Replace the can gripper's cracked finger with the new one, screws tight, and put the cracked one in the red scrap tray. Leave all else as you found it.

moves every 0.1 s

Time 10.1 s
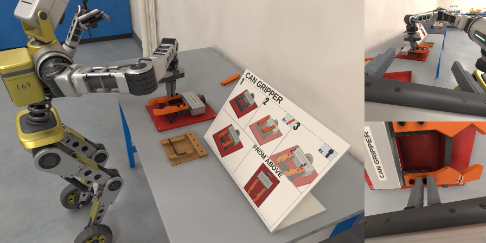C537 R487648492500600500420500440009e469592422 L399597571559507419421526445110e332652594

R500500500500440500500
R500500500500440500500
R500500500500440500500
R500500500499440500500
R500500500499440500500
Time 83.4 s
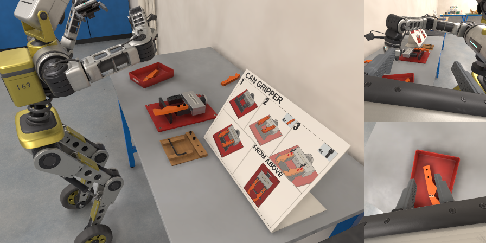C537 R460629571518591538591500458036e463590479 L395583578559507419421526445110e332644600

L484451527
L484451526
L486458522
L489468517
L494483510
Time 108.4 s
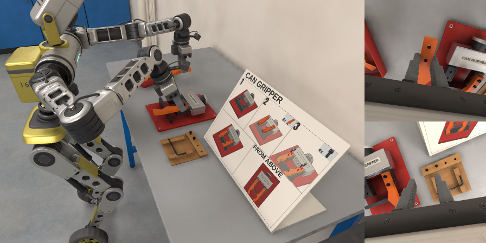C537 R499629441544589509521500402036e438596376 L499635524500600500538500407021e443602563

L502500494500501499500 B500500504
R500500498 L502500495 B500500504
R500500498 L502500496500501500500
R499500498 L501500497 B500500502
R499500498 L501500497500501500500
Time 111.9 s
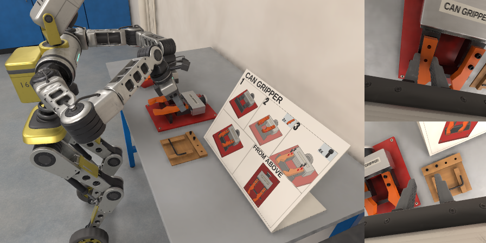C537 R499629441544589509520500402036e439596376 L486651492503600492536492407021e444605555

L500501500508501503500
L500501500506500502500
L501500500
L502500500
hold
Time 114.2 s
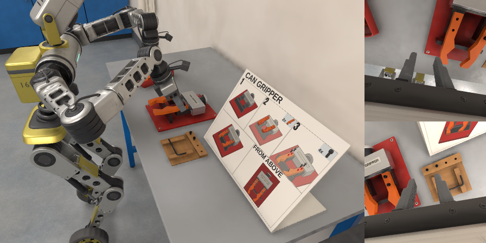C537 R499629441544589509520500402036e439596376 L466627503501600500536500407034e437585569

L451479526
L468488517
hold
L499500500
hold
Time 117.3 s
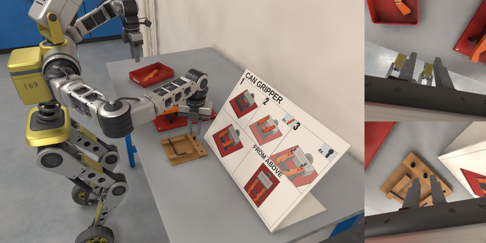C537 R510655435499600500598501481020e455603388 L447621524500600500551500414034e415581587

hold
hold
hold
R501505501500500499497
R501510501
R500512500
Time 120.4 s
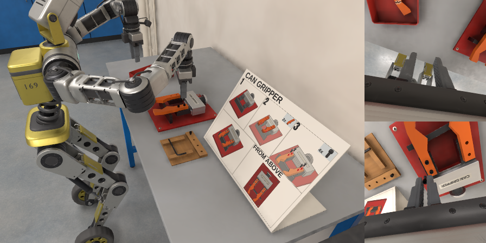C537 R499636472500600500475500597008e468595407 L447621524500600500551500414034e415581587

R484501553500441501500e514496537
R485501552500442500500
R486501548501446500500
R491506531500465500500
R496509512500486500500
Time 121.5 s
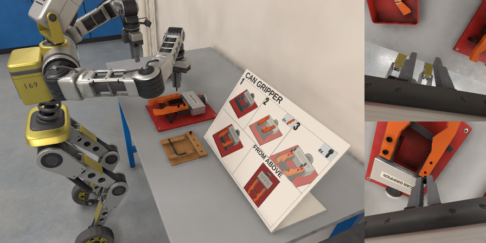C537 R493640495500600500410500544008e474596426 L447621524500600500551500414034e415581587

R500511500
R500509500
R500508499
R500508500
R500508500
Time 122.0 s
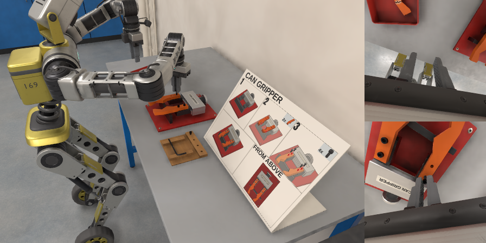C537 R493645495500600500410500544008e474599426 L447621524500600500551500414034e415581587

R500507500
R500506500
R500505500
hold
hold
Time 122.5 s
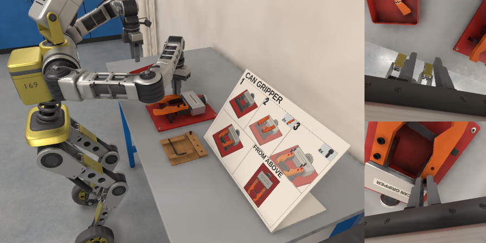C537 R493647494500600500410500544008e474600425 L447621524500600500551500414034e415581587

R500501500500525500500
R500501500501549500500
R500501500501559500500
R500501500500560500500e500495501
R500501500500560500500
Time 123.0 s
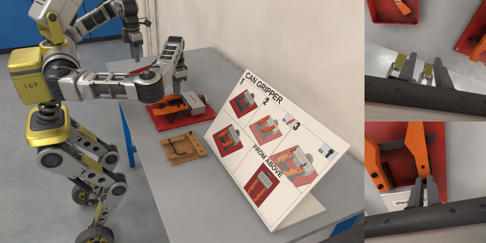C537 R493647495500600500468500595008e474599425 L447621524500600500551500414034e415581587

R500501500500560500500
R500501500500560500500
R500501500500561500500
R500501500500561500500
R500501500500560500500
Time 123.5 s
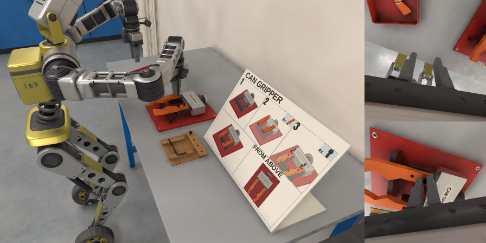C537 R493647495500600500571500571008e474598425 L447621524500600500551500414034e415581587

R500501500500560500500
R500501500500560500500
R500501499501560500500e500496500
R499501499501560500500
R499501499500560500500
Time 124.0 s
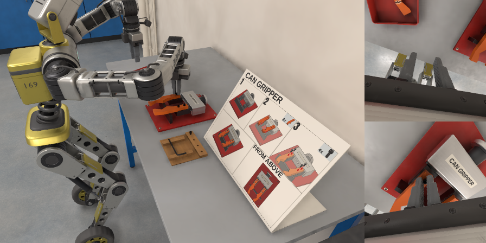C537 R493647495500600500598500479008e474597425 L447621524500600500551500414034e415580587

R499501500500560500500
R499501500500560500500
R499501500500560501500
R499501500500560501500e500496502
R499501500500560501500
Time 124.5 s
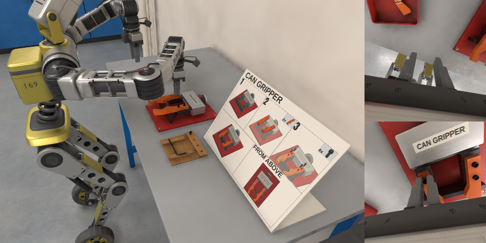C537 R493647495500600500514500401008e474596425 L447621524500600500551500414034e415580587

R499501500500560500500
R499501500500560500500
R499501500500560500500
R499501501501560501500e499495499
R499501501501560501500
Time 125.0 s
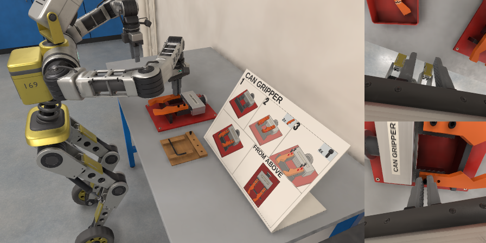C537 R493648495500600500418500443008e474595425 L447621524500600500551500414034e415581587

R499501501500556500500
R499501501500536500500
hold
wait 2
R500500500500500500500
hold
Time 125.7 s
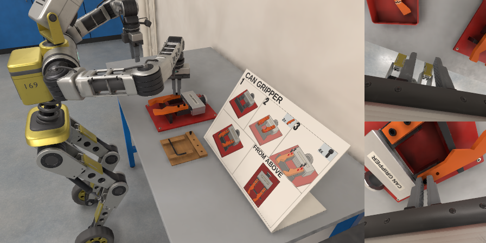C537 R493648494500600500400500494008e473594425 L447621524500600500551500414034e415581587

hold
hold
R500500501500475501507
R499501501500450501500
R499501501500440500500
R500500500500440500500
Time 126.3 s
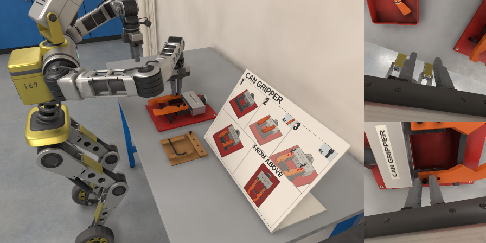C537 R493648495500600500420500441015e474595425 L447621524500600500551500414034e415581587

R501499500500440500500
R500500500500440500500
R500500500500440500500
R500500500500440500500
R500500500500440500500e500500500
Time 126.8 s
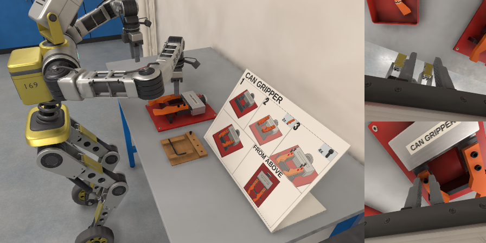C537 R493648495500600500506500400015e474597425 L447621524500600500551500414034e415581587

R500500500500440500500
R500500500500440500500
R500501499500440500500
R500500500500440500500
R500500500500440500500
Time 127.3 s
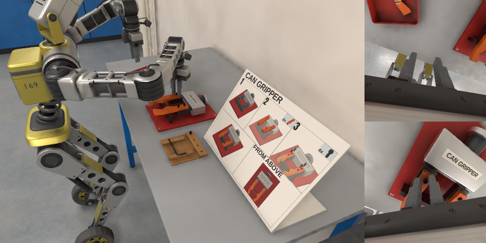C537 R493648495500600500596500471015e474598425 L447621524500600500551500414034e415581587

R500500500500440500500
R500500500500440500500e500500500
R500500500500440500500
R500500500500440500500
R500500500500440500500
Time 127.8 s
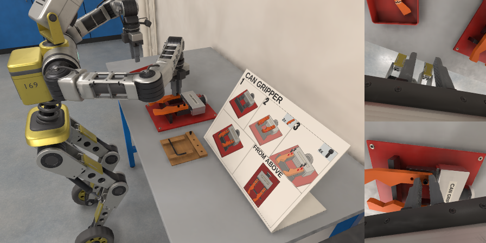C537 R493648495500600500569500573015e474599425 L447621524500600500551500414034e415581587

R500500500500440500500
R500500500500440500500
R500500500499440500500e500498501
R500500500499440500500
R500500500500439500500
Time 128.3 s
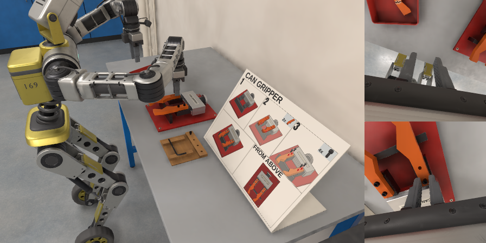C537 R493648495500600500476500597015e474599425 L447621524500600500551500414034e415581587

R500500500500439500500
R500500500500444500500
R500500500500465500500
R501500500500487500500
hold
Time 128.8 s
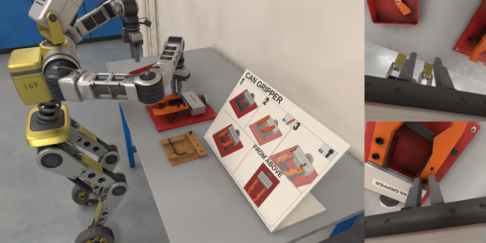C537 R493648495500600500410500544015e474600425 L447621524500600500551500414034e415581587

R500500500
R500500500500504500492
R500500500500525500500
R499500500500547500500
R499500500500558500500e500495501
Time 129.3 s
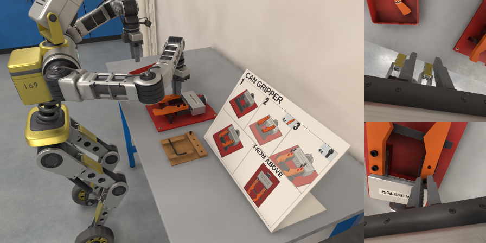C537 R493648495500600500431500572009e474600425 L447621524500600500551500414034e415581587

R499500500500560500497
R500500500500560500504
R500500500500560500500
R500500500500560500500
R500500500501560500500
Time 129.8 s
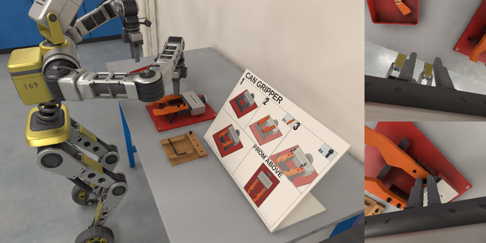C537 R493648495500600500523500597009e474599425 L447621524500600500551500414034e415581587

R500500500501560500500
R500500500500560500500
R500500500500560500500e500496501
R499500500500560500500
R499500500500560500500
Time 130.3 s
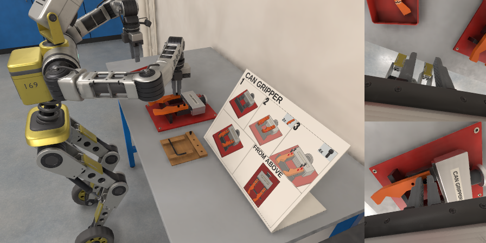C537 R493648495500600500599500512009e474598425 L447621524500600500551500414034e415581587

R499500500500560500500
R499500500500560500500
R499500500500560500500
R499500500500560500500e499494499
R499500500500560500500
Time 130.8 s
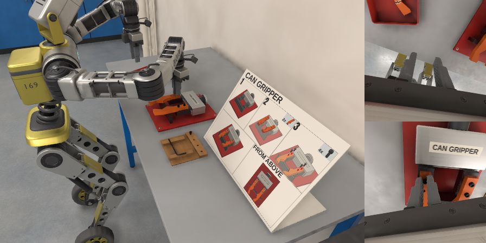C537 R493648495500600500555500417009e474597425 L447621524500600500551500414034e415581587

R499500500500560500500
R499500500500560500500
R499500500500560500500
R499500500500560500500
R499500500500560500500
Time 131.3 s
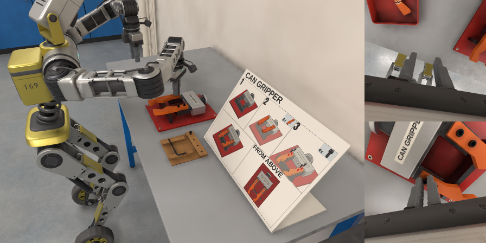C537 R493648495500600500450500413009e474596425 L447621524500600500551500414034e415581587

R499500500500560500500
R499500500501560500500
R499500500501556500500e500495501
R499500500500536501500
hold
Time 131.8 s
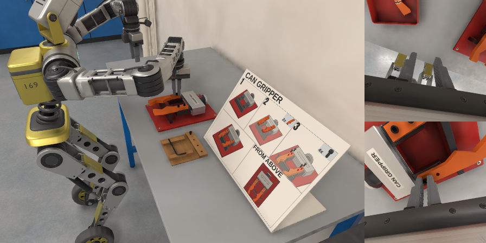C537 R493648495500600500400500491009e474594425 L447621524500600500551500414034e415581587

hold
R499500500500500500500
hold
hold
R499500500500475501514
R499500500500450501506
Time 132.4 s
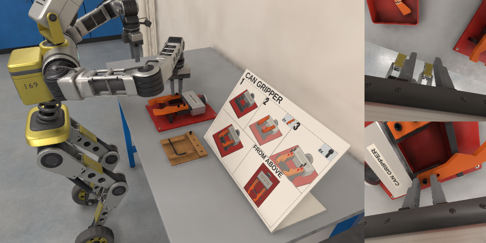C537 R493648495500600500404500470023e474595425 L447621524500600500551500414034e415581587

R500500500500440500500
R501500500500440499500
R501500500500440500500
R500500500500440500500
R500500500500440500500
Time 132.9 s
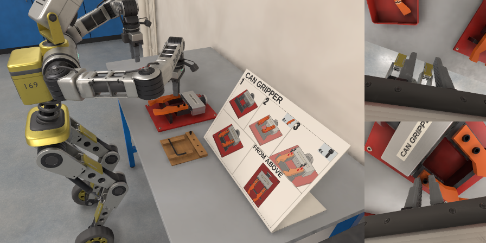C537 R493648495500600500484500401015e474597425 L447621524500600500551500414034e415581587

R500500500500440500500e500498501
R500500500500440500500
R500500500500440500500
R500500500500440500500
R500500500500440500500
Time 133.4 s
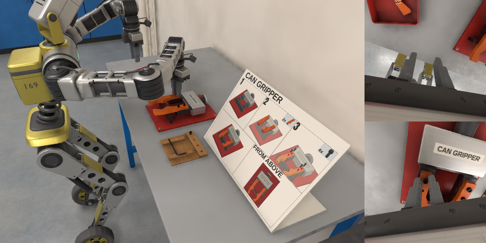C537 R493648495500600500581500441015e474597425 L447621524500600500551500414034e415581587

R500500500500440500500
R500500500500439500500
R500500500500440500500
R500500500500440500500
R500500500500440500500
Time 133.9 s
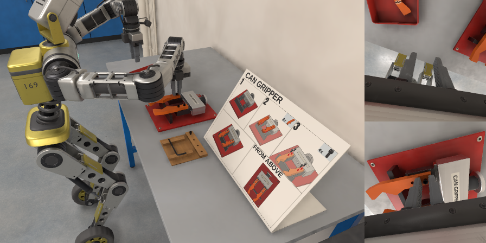C537 R493648495500600500589500547015e474599425 L447621524500600500551500414034e415581587

R500500500500440500500e500499500
R500500500500440500500
R500500500500440500500
R500500500500440500500
R500500500500440500500
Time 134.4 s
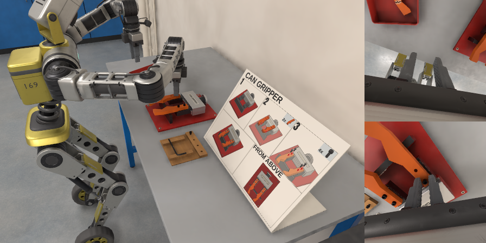C537 R493648495500600500498500600015e474599425 L447621524500600500551500414034e415581587

R500500500500440500500
R500500500499440500500
R500500500499440500500
R500500500500444500500
R500500500500464500500
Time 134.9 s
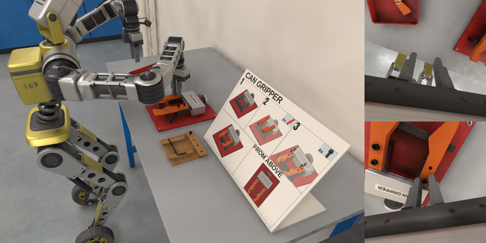C537 R493648495500600500413500549015e474601425 L447621524500600500551500414034e415581587

R500500500500486500500
hold
hold
R500500500500525500493e500497500
R500500500500550500500
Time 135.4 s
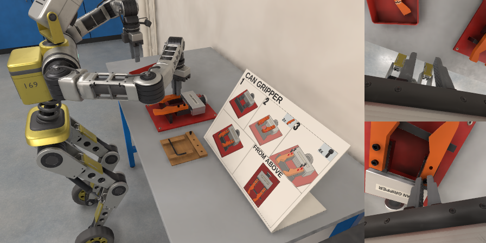C537 R493648495500600500423500564009e474600425 L447621524500600500551500414034e415580587

R499500500500560500500
R499500500500560500500
R499500500500560500497e499496498
R499500500501560500504
R499500500501560500500
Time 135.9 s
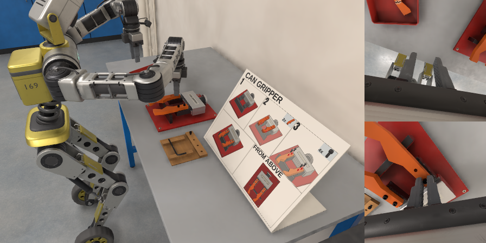C537 R493648495500600500523500597009e474599425 L447621524500600500551500414034e415581587

R499500500500560500500
R499500500500560500500
R499500500500560500500
R499500500501560500500
R499500500501560500500e500497500
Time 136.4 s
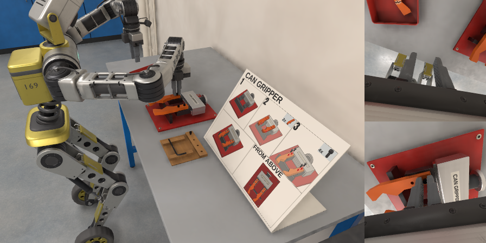C537 R493648495500600500597500523009e474599425 L447621524500600500551500414034e415581587

R499500500500560500500
R499500500500560500500
R499500500500560500500
R499500500501560500500
R499500500501560500500e500496501
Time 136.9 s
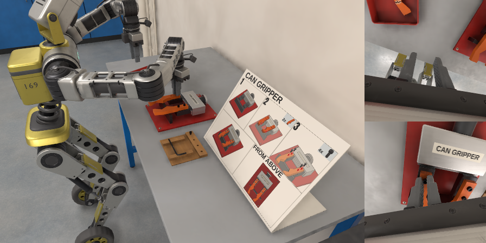C537 R493648495501600500564500423009e474598425 L447621524500600500551500414034e415581587

R500500500500560500500
R500500500500560501500
R500500500500560500500
R500500500500560500500
R500500500500560500500e499494499
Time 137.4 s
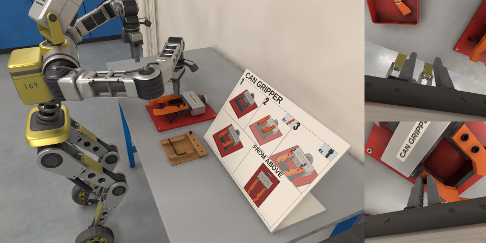C537 R493648495500600500471500404009e474597425 L447621524500600500551500414034e415581587

R500500500500560500500
R500500500500560500500
R500500500500560500500
R500500500500556500500
R500500500500536500500
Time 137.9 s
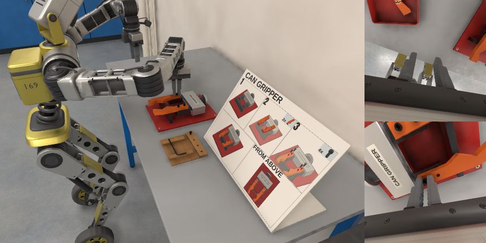C537 R493648495500600500402500481009e474595425 L447621524500600500551500414034e415581587

R499500500500514500500
hold
hold
R499500500500475500514
R499500500500450500506
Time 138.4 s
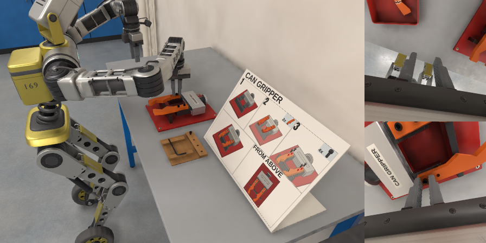C537 R493648495500600500405500470023e474595425 L447621524500600500551500414034e415581587

R500500500500440500500
R501500500500440500500
R501500500500440500500
R500500500500440500500e500499500
R500500500500440500500
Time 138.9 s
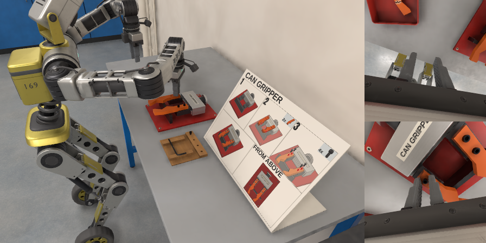C537 R493648495500600500484500401015e474596425 L447621524500600500551500414034e415581587

R500500500500440500500
R500501500500440500500
R500500500500440500500
R500500500500440500500
R500500500500440500500
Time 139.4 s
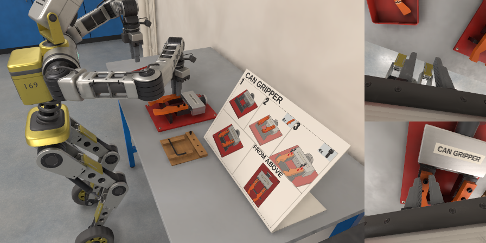C537 R493648495500600500581500441015e474598425 L447621524500600500551500414034e415581587

R500500500500440500500
R500500500500440500500
R500500500500440500500e500499500
R500500500500440500500
R500499500500440500500
